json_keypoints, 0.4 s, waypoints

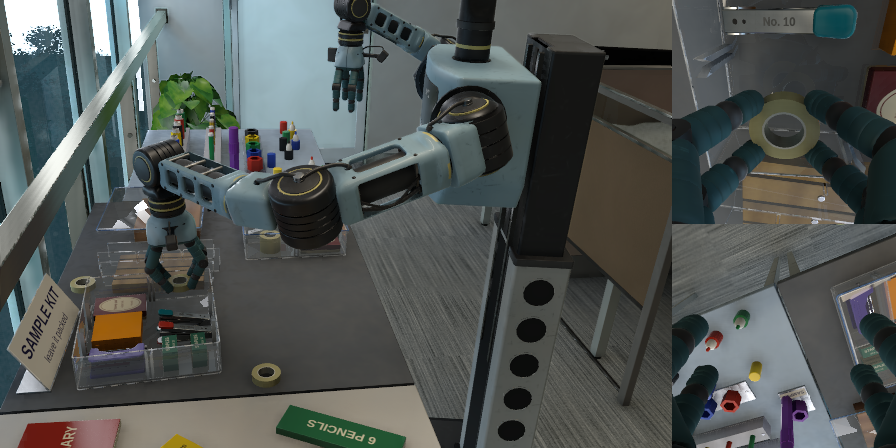R 271 -389 1061, 0 0 -100, 17 98 0, 90, tips 19 -53 131, 19 53 131, -19 53 131, -19 -53 131. L 550 169 864, -7 -2 -100, 96 28 -8, 23, tips 19 19 130, 19 -20 131, -19 -20 131, -19 22 131. Base. Camera 253 1159 1451, 2 -91 -42, -100 -4 4
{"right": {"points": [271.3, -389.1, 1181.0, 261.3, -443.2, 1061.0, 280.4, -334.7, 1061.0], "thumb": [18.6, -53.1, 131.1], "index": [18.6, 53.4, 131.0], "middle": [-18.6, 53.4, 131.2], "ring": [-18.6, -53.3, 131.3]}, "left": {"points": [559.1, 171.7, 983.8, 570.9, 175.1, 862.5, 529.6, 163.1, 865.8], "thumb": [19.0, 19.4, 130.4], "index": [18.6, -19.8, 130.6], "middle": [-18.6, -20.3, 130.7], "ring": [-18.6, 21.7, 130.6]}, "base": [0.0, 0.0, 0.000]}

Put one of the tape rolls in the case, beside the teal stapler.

{"right": {"points": [271.4, -389.2, 1180.9, 261.3, -443.4, 1061.0, 280.4, -334.8, 1060.9], "thumb": [18.6, -53.3, 131.0], "middle": [-18.6, 53.3, 131.2], "ring": [-18.6, -54.0, 131.2]}, "left": {"points": [567.2, 173.9, 949.3, 564.6, 173.6, 828.5, 538.0, 165.9, 832.3], "thumb": [18.6, 10.5, 127.5], "index": [18.6, -6.6, 126.4], "middle": [-18.6, -5.9, 125.4], "ring": [-18.6, 7.6, 126.3]}, "base": [0.0, -0.2, 0.000]}
